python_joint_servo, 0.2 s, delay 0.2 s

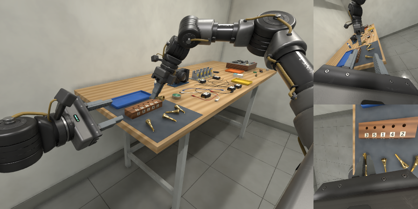R joints -50 145 55 85 -56 36 -52, 624 -266 120, 22 34 -92, 37 -90 -24, 8. L joints 67 31 -47 121 -41 -7 -130, 506 -27 168, 24 -97 -10, -78 -13 -61, 46. Torso joints 491. Camera 131 129 373, 70 -58 -42, -63 -78 3
right.servo_j([-0.867, 2.529, 0.967, 1.485, -0.980, 0.623, -0.910])
right.gripper.move(0.008)
left.servo_j([1.167, 0.533, -0.822, 2.106, -0.715, -0.131, -2.262])
left.gripper.move(0.046)
torso.move(0.491)

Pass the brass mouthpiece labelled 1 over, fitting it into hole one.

right.servo_j([-0.927, 2.473, 1.042, 1.394, -0.962, 0.727, -0.708])
right.gripper.move(0.000)
left.servo_j([1.248, 0.380, -0.893, 1.879, -0.709, -0.079, -2.508])
